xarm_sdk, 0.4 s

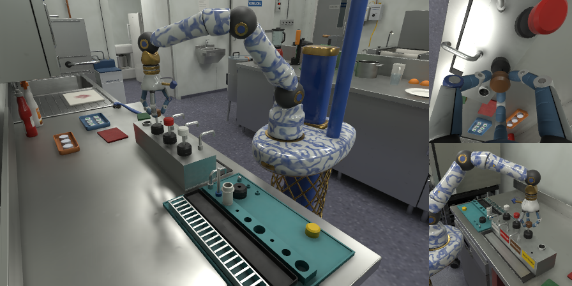R 444 -345 1088, 1 0 -100, 98 -19 0, 35, tips 0 -26 144, 21 13 145, -22 14 145. Base. Camera 993 511 1429, -64 -63 -43, -70 72 -1
arm.set_servo_cartesian([443.8, -345.3, 1087.9, 179.7, -0.3, 79.3])
arm.set_gripper_position(212)
arm.move_thumb(0.0, -26.4, 143.8)
arm.move_index(21.2, 13.1, 144.7)
arm.move_middle(-21.9, 13.8, 144.7)
base.move(0.0, 0.0, 0.0)

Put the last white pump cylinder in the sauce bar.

arm.set_servo_cartesian([443.9, -345.4, 1087.8, 179.7, -0.3, 79.3])
arm.set_gripper_position(276)
arm.move_thumb(0.0, -31.6, 146.2)
arm.move_index(26.6, 15.3, 145.5)
arm.move_middle(-27.7, 16.1, 146.7)
base.move(0.1, -0.1, 0.0)
